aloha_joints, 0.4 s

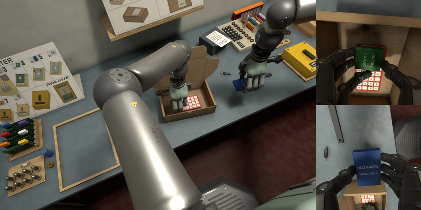R joints 103 41 -115 109 -71 3 -11, 499 -213 126, 1 0 -100, -98 21 -1, 44, tips 0 -32 144, 23 30 146, 0 30 146, -23 30 146. L joints 90 10 -115 74 -67 7 -38, 577 61 42, -1 1 -100, 98 -22 -1, 47, tips 0 32 145, 23 -31 147, 0 -32 147, -23 1 143. Torso joints 761. Base. Camera 179 243 763, 51 -11 -85, -38 -92 -11
[1.575, 0.179, -2.004, 1.287, -1.161, 0.124, -0.658, 0.37, 0.000, 0.032, 0.145, 0.023, -0.031, 0.147, 0.000, -0.032, 0.147, -0.023, 0.001, 0.143, 1.795, 0.707, -2.002, 1.902, -1.247, 0.056, -0.188, 0.35, 0.000, -0.032, 0.144, 0.023, 0.030, 0.146, 0.000, 0.030, 0.146, -0.023, 0.030, 0.146, 0.761, 0.000, 0.000, 0.000]

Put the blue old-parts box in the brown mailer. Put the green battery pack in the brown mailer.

[1.568, 0.179, -2.006, 1.284, -1.155, 0.120, -0.660, 0.39, 0.000, 0.033, 0.145, 0.023, -0.032, 0.147, 0.000, -0.033, 0.147, -0.023, 0.000, 0.143, 1.795, 0.707, -2.002, 1.902, -1.247, 0.056, -0.189, 0.23, 0.000, -0.010, 0.138, 0.023, 0.018, 0.144, 0.000, 0.018, 0.144, -0.023, 0.018, 0.144, 0.761, 0.000, 0.000, 0.000]
